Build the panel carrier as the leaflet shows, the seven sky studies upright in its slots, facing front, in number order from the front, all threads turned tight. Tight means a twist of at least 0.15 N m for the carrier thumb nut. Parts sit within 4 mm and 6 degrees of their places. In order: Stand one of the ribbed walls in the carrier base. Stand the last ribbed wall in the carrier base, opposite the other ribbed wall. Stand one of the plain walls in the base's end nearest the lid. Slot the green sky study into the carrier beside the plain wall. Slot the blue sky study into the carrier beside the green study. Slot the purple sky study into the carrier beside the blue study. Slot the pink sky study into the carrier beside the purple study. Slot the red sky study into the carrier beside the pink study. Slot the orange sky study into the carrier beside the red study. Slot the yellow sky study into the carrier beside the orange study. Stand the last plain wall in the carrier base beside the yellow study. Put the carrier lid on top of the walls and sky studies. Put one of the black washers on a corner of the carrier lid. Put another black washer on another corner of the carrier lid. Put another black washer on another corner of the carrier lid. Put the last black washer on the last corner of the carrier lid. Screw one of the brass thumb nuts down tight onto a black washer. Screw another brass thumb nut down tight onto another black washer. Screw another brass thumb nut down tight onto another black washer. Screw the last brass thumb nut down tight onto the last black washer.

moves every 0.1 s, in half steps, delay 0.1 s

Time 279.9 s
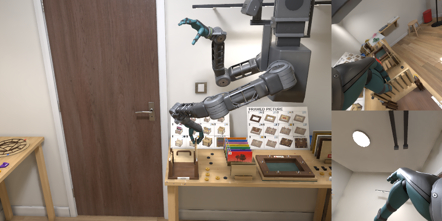C521 R529542642430533437453412506096t515488623i521606624m504606625r487607622e590624721 L540702641504600500401504511008t514464625i521441626m504442626r487442622e558623578

L500518504
L500508502
L498502500
hold
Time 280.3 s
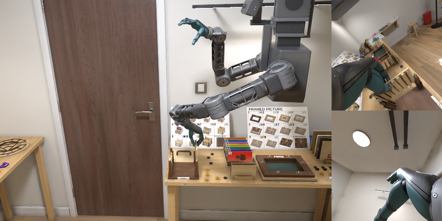C521 R529542642430533437453412506096t515488623i521606624m504606625r487607622e590624721 L540705641504600498401504511008t514464625i521441626m504442626r487442622e559625581

L500500500
hold
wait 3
L500500502498500498500
L500504502
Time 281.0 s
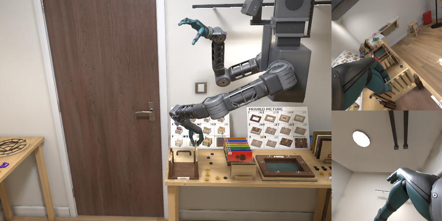C521 R529542642430533437453412506096t515488623i521606624m504606625r487607622e590624721 L540705641504600498401504511008t514464625i521441626m504442626r487442622e559625582

L500508502498500500500
L500510498
L500510500
L500508500
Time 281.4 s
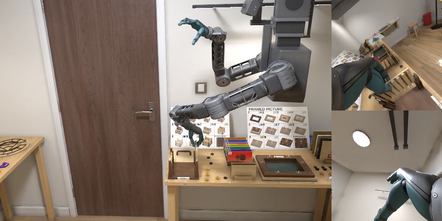C521 R529542642430533437453412506096t515488623i521606624m504606625r487607622e590624721 L540706642505600497401505510008t514464625i521441626m504442626r487442622e559626583

hold
hold
hold
L500524500
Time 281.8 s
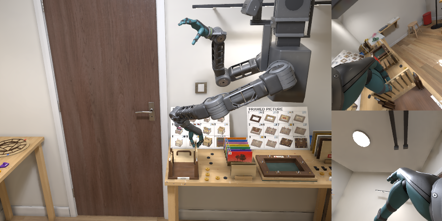C521 R529542642430533437453412506096t515488623i521606624m504606625r487607622e590624721 L540708642505600497401505511008t514464625i521441626m504442626r487442622e559626584

L502548498e509514523
L504558500500502500500
L500554500
L500550500
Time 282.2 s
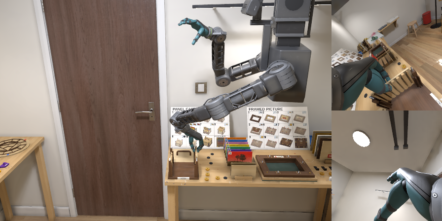C521 R529542642430533437453412506096t515488623i521606624m504606625r487607622e590623721 L540717641505600497401505511008t514464625i521441626m504442626r487442622e561629588

L500544500
L500538500
L502532502
L502520500
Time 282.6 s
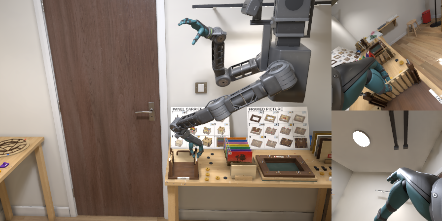C521 R529542642430533437453412506096t515488623i521606624m504606625r487607622e590624721 L540726641505600497401505511008t514464625i521441626m504442626r488442622e566633595

hold
hold
hold
L500502500
L500504500
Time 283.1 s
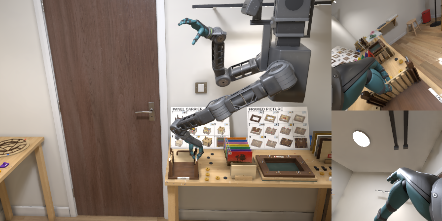C521 R529542642430533437453412506096t515488623i521606624m504606625r487607622e590624721 L541728641504600497401505511008t514465625i521442625m504442626r488442622e567634598

L502506500
L502506500
hold
hold
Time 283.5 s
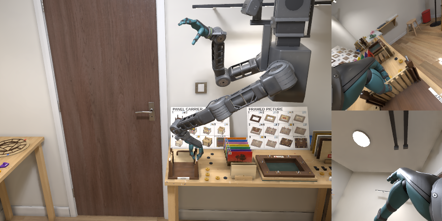C521 R529542642430533437453412506096t515488623i521606624m504606625r487607622e590624721 L541728641504600497401505511008t514465625i521441626m504442626r488442622e567634599

hold
Lt500497499i500501500m500501500
Lt501500500i500501500m500501500
Lt500502500i500498500m500498500r500498500
Lt500504500i500496500m500495500r500495500
Lt500507499i500493500m500493500r500494500
Lt500505499i500497500m500496500
Lt501502499
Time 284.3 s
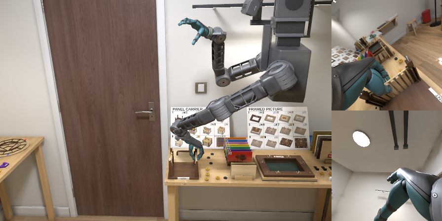C521 R529542642430533437453412506096t515488623i521606624m504606625r487607622e590624721 L541729641504600497401505511016t514469625i521438626m504438626r488438622e567634599

Lt501499500
hold
L498498500
L502482500502498500500t500499500
L508450498502496500500
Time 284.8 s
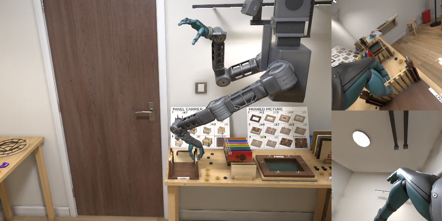C521 R529542642430533437453412506096t515488623i521606624m504606625r487607622e590623721 L541728642504600497401505511019t515470625i521437626m504436626r488436622e567634599

L519434491500490502500t500497499i500502499m500502499r500503500e462472404
L539440488502480504500t500495499i500503499
L557452485502472504500t500498500i500501500m500501500
L563460482502466504500t500497499i500501500
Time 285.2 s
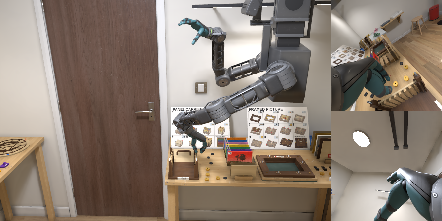C521 R529542642430533437453412506096t515488623i521606624m504606625r487607622e590624721 L548715639501600498400501498013t515466624i521439625m504438625r488439622e561629574

L561470484504462504500m500501500
L559484485504460502500t500501500i500501500m500502500
L555496485502460498500t500499500m500501500e518498431
L551500487502460498500
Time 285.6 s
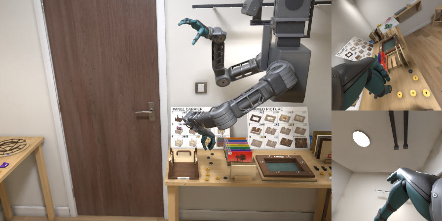C521 R529542642430533437453412506096t515488623i521606624m504606625r487607622e590624721 L559710636499600500404499474012t515466624i521439625m504439625r488439622e563629559

L547502487502460498500
L549504487500462498500t500503501i500499500
L549504487500462500500t500499500i500501500m500501500
L549504487502462500500t500502501i501500500
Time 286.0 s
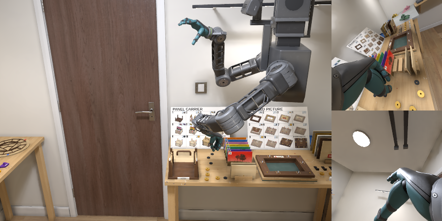C521 R529542642430533437453412506096t515488623i521606624m504606625r487607622e590624721 L570711634500600500415500447012t515466624i521439625m504439625r488439622e567629547

L549504485502462500500
L547502487502460500500
L547502487500460500500
L549504485500462498500e528492458
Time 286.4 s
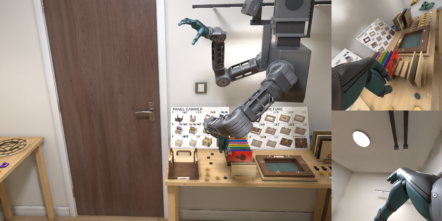C521 R529542642430533437453412506096t515488623i521606624m504606625r487607622e590624721 L580711631499600500434500425013t515467625i522440625m504440625r488439622e574628536

L549504487502462498500i499500500
L549502487502462500500
L551502487500460500500
L549502487500460500500
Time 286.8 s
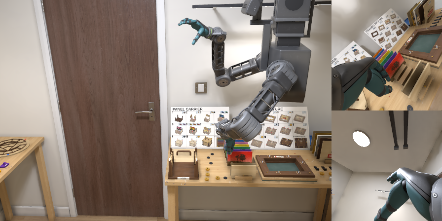C521 R529542642430533437453412506096t515488623i521606624m504606625r487607622e590623721 L590712628500600500458500409013t515467625i521439625m504440625r488439622e580628527

L549504487500462500500
L551508487502462500500
L553514487502462500500
L549530487500474500500
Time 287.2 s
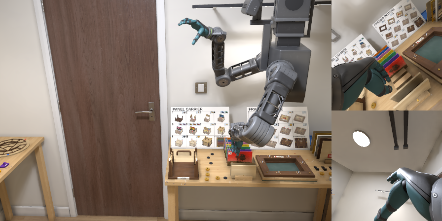C521 R529542642430533437453412506096t515488623i521606624m504606625r487607622e590623721 L601713625500600500485500401013t515467625i521439625m504440625r488439622e591630520

L541546490500488500500
L524538495
L510518497
L500506498
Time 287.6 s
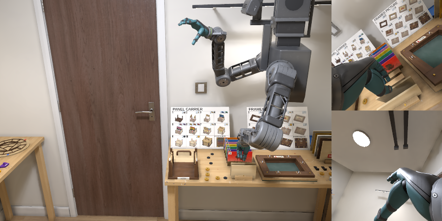C521 R529542642430533437453412506096t515488623i521606624m504606625r487607622e590623721 L609720624500600500494500400013t515467625i521439625m504440625r488439622e600635518

hold
hold
hold
L498510500
L498520500500498500500
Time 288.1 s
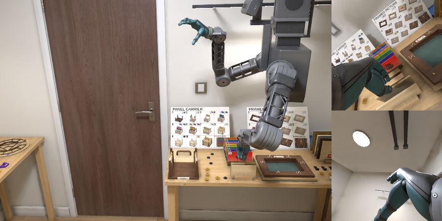C521 R529542642430533437453412506096t515488623i521606624m504606625r487607622e590623721 L609721623500600500493500400013t515467625i521439625m504440625r488439622e600635518

L500526500
L500526500
L500524500
L500520500
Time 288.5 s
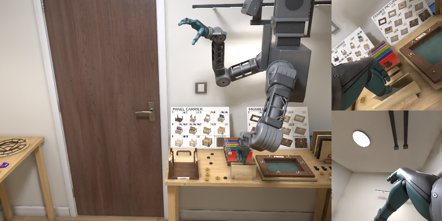C521 R529542642430533437453412506096t515488623i521606624m504606625r487607622e590623721 L609726623500600500494500400013t515467625i521439625m504440625r488439622e601637519

L500512500
hold
hold
L500500500t500494500i500504500m500505500r500505500
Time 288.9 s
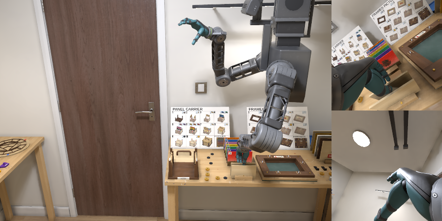C521 R529542642430533437453412506096t515488623i521606624m504606625r487607622e590623721 L609728623500600500494500400013t515467625i521439625m504440625r488439622e601638520

hold
Lt500494500i500504500m500505500r500505500
Lt500494500i500504500m500505500r500505500
Lt500499499i500504500m500501499r500505500
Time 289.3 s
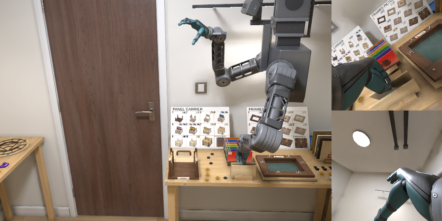C521 R529542642430533437453412506096t515488623i521606624m504606625r487607622e590623721 L609728623500600500494500400004t515462625i521444625m504444626r487444622e601638520

Li500505500m500500499r500501500
Lt500494498i500501499m500502499r500502499
Lt500491498m500503500
hold
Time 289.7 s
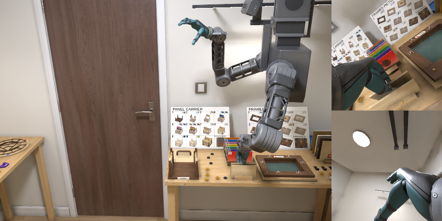C521 R529542642430533437453412506096t515488623i521606624m504606625r487607622e590623721 L609728623500600500494500400002t515463625i521446625m504445625r487446622e601638520

Lt500493498
Li500502500
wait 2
L500488502500498500500
L500474502
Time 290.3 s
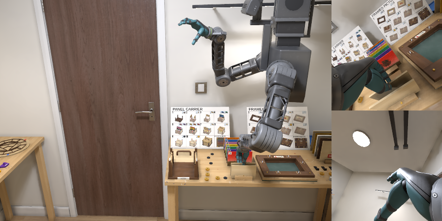C521 R529542642430533437453412506096t515488623i521606624m504606625r487607622e590623721 L609728623500600500494500400002t515462625i521445625m503445626r487446622e601638520

L494464500
L482458501m501503498
L458446502
L438436504
